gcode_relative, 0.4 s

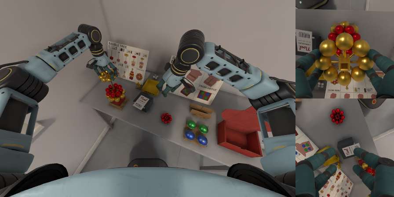R 433 -90 345, 17 12 -98, -60 80 0, 31, tips 19 -23 131, 19 23 131, -19 23 131, -19 -24 131. L 595 246 296, 0 0 -100, 38 92 0, 80, tips 19 47 130, 19 -49 131, -19 -50 131, -19 48 131. Base. Head 0 54. Camera 127 0 700, 58 0 -81, 0 -100 0

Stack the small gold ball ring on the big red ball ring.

T1 G91 G1 X0.0 Y0.0 Z0.0 A0.0 B0.0 C0.0 S31.3
T2 G91 G1 X-0.6 Y-0.5 Z-14.8 A0.0 B0.1 C0.5 S64.8
